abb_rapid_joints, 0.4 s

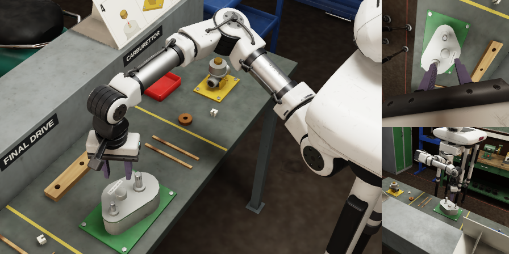R joints 14 110 -86 105 110 -89 145, 604 313 1008, 1 0 -100, 81 59 1, 40. Torso joints 619. Base. Camera 11 752 1919, 45 -53 -72, -76 -65 0
MoveAbsJ [14.1,110.2,-85.7,104.7,109.8,-88.8,144.8], vmax, fine, tool0;
g_MoveTo 40.0;
Set_torso [618.7];
Set_base [0.0,0.0,0.0];

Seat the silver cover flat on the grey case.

MoveAbsJ [13.8,109.3,-81.5,103.0,110.0,-93.4,144.9], vmax, fine, tool0;
Set_base [-0.1,0.0,0.0];
